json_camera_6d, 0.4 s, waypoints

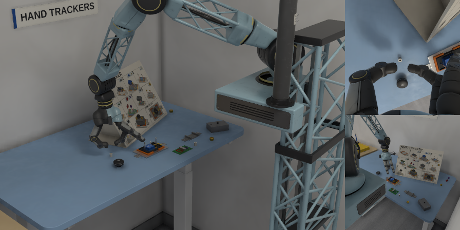R -250 125 2066, 8 91 41, 94 -20 26, 23, tips 0 -24 158, 30 120 161, 0 22 160, -30 124 157. Base. Camera 1791, 0 -93 -38
{"arm": {"position": [-0.250, 0.125, 2.066], "rotation": [-0.317, -0.367, 0.875, 0.945, -0.204, 0.257], "gripper": 0.023, "thumb": [0.000, -0.024, 0.158], "index": [0.030, 0.120, 0.161], "middle": [0.000, 0.022, 0.160], "ring": [-0.030, 0.124, 0.157]}, "base": [0.000, 0.000, 0.000]}

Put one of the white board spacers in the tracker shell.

{"arm": {"position": [-0.252, 0.139, 2.072], "rotation": [-0.317, -0.349, 0.882, 0.943, -0.217, 0.253], "gripper": 0.024, "thumb": [0.000, -0.024, 0.158], "index": [0.030, 0.123, 0.158], "middle": [0.000, 0.022, 0.160], "ring": [-0.030, 0.124, 0.158]}, "base": [0.000, 0.000, -0.001]}
